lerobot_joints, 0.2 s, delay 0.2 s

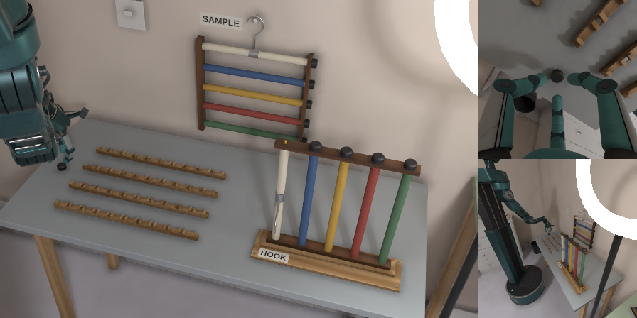R joints -73 31 53 -20 -49 -148, 257 496 771, 0 -1 -100, -65 -76 1, 37, tips 0 -27 152, 23 13 153, -23 13 152. Torso joints 704. Base. Camera -49 -744 1759, 47 61 -64, 80 -59 2
{"j1.pos": -73.5, "j2.pos": 31.0, "j3.pos": 53.0, "j4.pos": -20.2, "j5.pos": -48.7, "j6.pos": -147.5, "grip.pos": 25, "thumb_x.pos": 0.0, "thumb_y.pos": -27.2, "thumb_z.pos": 152.2, "index_x.pos": 23.3, "index_y.pos": 13.4, "index_z.pos": 152.6, "middle_x.pos": -23.0, "middle_y.pos": 13.3, "middle_z.pos": 152.4, "t1.pos": 704.1, "forward.pos": 0.0, "left.pos": 0.0, "turn_left.pos": 0.0}

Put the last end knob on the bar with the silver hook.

{"j1.pos": -73.6, "j2.pos": 33.6, "j3.pos": 40.7, "j4.pos": -24.5, "j5.pos": -39.1, "j6.pos": -141.6, "grip.pos": 25, "thumb_x.pos": 0.0, "thumb_y.pos": -27.3, "thumb_z.pos": 152.1, "index_x.pos": 23.4, "index_y.pos": 13.4, "index_z.pos": 152.6, "middle_x.pos": -22.9, "middle_y.pos": 13.7, "middle_z.pos": 152.3, "t1.pos": 704.1, "forward.pos": 0.0, "left.pos": 0.0, "turn_left.pos": 0.0}
